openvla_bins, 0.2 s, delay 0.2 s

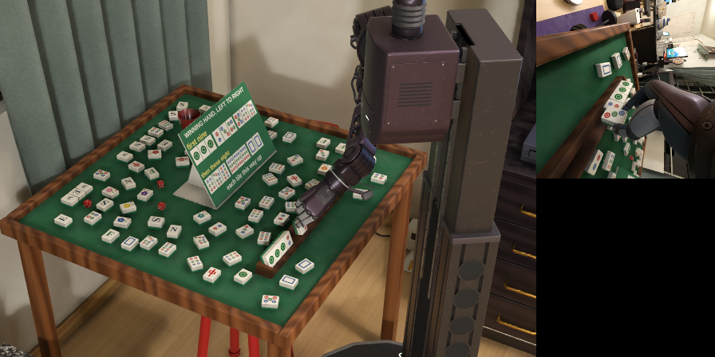R 80 102 2117, -52 49 70, -49 50 -72, 14, tips 13 20 104, 12 55 105, 6 37 53, -9 35 47, -18 35 43. Base. Camera 1367, 0 -82 -57

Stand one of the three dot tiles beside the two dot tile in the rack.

124 136 133 128 128 128 0 128 128 128 128 128 128 128 128 128 128 128 128 128 128 128 128 128 128
